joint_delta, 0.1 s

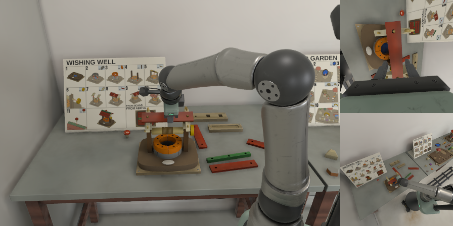R joints 99 -17 77 118 -9 39 -42, 459 -177 1140, 28 -49 -83, 40 -72 56, 49. Torso joints 519. Camera 71 585 1611, 40 -78 -48, -89 -45 -1

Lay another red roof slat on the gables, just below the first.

R388516360515524535429500
